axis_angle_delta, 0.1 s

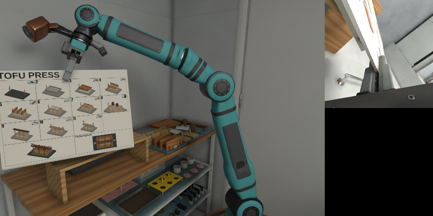R 426 647 427, -10 45 -89, -94 25 23, 3. Base. Camera -343 889 489, 73 -65 -22, -66 -75 1

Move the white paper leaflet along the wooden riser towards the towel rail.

position: -0.7 2.1 -0.8; rotation: -0.02 0.01 -1.00 4.4; gripper: 0.0
base: 0.0 0.0 0.0
